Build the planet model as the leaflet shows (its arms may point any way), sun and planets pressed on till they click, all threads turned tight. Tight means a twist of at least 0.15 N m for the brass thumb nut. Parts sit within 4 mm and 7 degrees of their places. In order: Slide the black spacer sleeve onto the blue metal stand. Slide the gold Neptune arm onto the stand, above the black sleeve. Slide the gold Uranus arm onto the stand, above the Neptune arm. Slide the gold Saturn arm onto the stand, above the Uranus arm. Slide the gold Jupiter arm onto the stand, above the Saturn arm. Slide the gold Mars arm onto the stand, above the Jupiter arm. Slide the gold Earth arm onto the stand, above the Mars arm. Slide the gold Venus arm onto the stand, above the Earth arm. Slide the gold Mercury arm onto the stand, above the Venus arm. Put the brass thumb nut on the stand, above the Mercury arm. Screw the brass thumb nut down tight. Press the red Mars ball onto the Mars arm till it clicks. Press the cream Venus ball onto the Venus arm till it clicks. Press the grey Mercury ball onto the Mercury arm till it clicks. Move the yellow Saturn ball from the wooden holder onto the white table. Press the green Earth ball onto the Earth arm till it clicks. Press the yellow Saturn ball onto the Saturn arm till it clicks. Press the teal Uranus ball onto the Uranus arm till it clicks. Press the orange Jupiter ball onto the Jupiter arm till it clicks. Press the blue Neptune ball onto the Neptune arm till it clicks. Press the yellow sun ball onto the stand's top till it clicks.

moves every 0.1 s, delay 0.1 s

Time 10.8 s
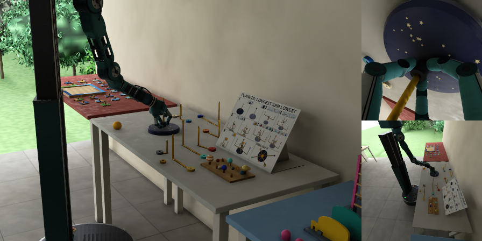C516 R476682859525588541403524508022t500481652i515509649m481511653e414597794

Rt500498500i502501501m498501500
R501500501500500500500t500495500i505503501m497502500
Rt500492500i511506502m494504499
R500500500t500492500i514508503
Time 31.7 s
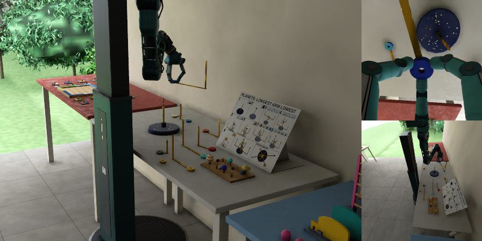C516 R486625867501600500401501489028t500478651i519511650m481511650e463601809

R472519483500496501500
R482519490
R491516496500499501500
R497510499
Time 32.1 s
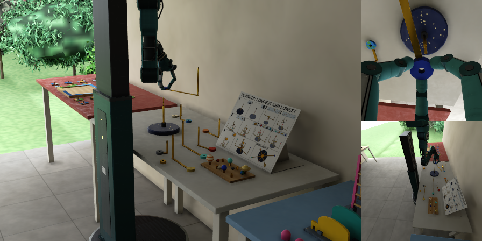C516 R477632862500600500401500486028t500478651i519511650m481511650e462601799

R500503500500499500500
R500500500
hold
R500501499
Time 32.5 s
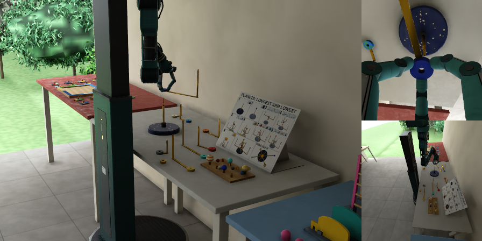C516 R477633862500600500401500485028t500478651i519511650m481511650e462601798

R500507496
R499515494
R499522495
R499526497
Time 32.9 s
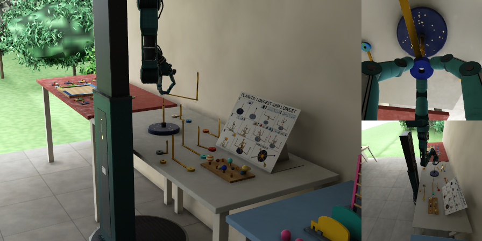C516 R477639860500600500401500485028t500478651i519511650m481511650e462601795

R499528499
R500528500
R500527500
R500527500
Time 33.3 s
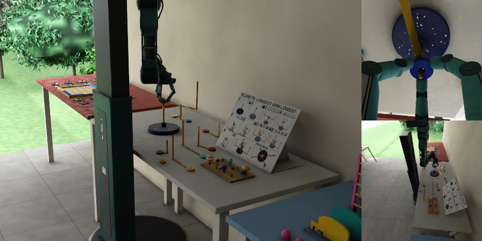C516 R476651860500600500401500485028t500478651i519511650m481511650e462601792

R500527500
R500526500
R500523499
R500518499
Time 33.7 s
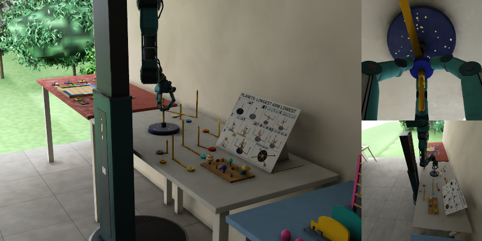C516 R476661860500600500401500485028t500478651i519511650m481511650e462601792

R500514499
R500511499
R500507498
hold
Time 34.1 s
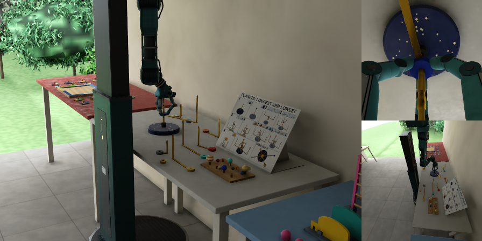C516 R476667860500600500401500485028t500478651i519511650m481511650e462601792

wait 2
Rt500516493i481489490m519489490
Rt500501500i499500500m501500500
Rt500499500i501500500m499500500
Rt500499500i501501500m499500500
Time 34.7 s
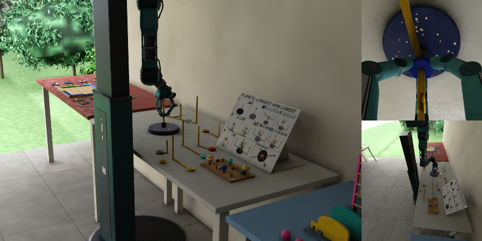C516 R476667860500600500401500485032t500476651i520512651m479512651e462601792

Rt500499499i501501499m499500499
Rt500498500i502501500m499501500
Rt500496500i503502500m498501500
Rt500497500m498501500
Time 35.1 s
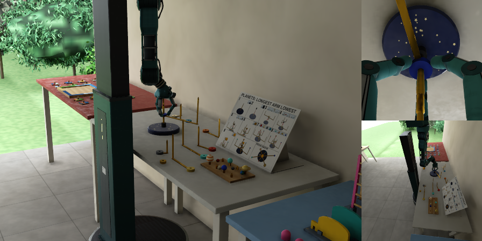C516 R476667860500600500401500485035t500474651i522512651m477513651e462601792

Rt500499500
hold
R500495501t500499501i502501501m499501501
R500487501t500497501i503502501m498501501
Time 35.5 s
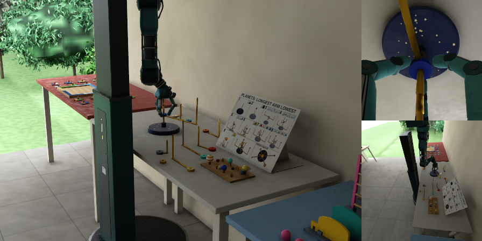C516 R476667860500600500401500485040t500472651i524514651m475514651e462601792

R500476501m497501501
R500465500t500497501i503502501
R500456500499500500500
R500450500
